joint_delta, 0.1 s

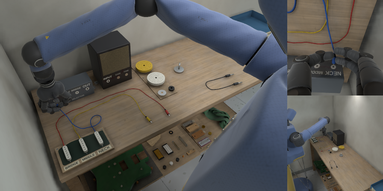R joints 104 -10 -114 71 -70 12 93, 828 270 48, 15 -2 -99, 19 98 1, 0, tips 0 -15 159, 15 5 160, -15 11 160. Torso joints 652. Base. Camera 48 430 821, 52 -48 -71, -68 -74 0

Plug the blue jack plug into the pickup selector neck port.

R499500499495500501497499t500505497i500498498m500496498 B500500500
